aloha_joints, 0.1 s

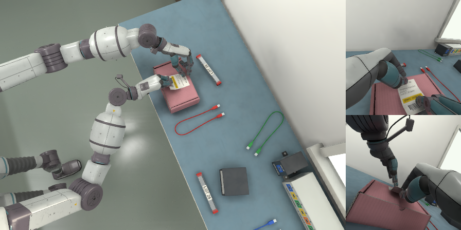R joints 57 1 -52 85 -47 -61 74, 854 161 905, 73 0 -69, 68 -12 72, 0, tips 22 51 152, 25 69 154, 9 55 82. L joints 69 28 -29 66 70 -51 16, 949 183 907, 4 -66 -75, -100 2 -7, 0, tips 22 -46 153, 24 -70 155, 9 -55 93. Torso joints 476. Base. Camera 701 -287 2123, 9 23 -97, 94 -35 1
[1.202, 0.484, -0.509, 1.158, 1.227, -0.893, 0.273, 0.00, 0.022, -0.046, 0.153, 0.024, -0.070, 0.155, 0.009, -0.055, 0.093, 0.991, 0.013, -0.908, 1.477, -0.823, -1.070, 1.298, 0.00, 0.022, 0.051, 0.152, 0.025, 0.069, 0.154, 0.009, 0.055, 0.082, 0.476, 0.000, 0.000, 0.000]

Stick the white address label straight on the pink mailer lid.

[1.188, 0.469, -0.515, 1.151, 1.216, -0.872, 0.271, 0.00, 0.022, -0.046, 0.154, 0.024, -0.070, 0.155, 0.009, -0.055, 0.093, 0.987, 0.014, -0.911, 1.480, -0.826, -1.073, 1.301, 0.00, 0.022, 0.050, 0.152, 0.025, 0.070, 0.154, 0.009, 0.055, 0.081, 0.476, 0.000, 0.000, 0.000]
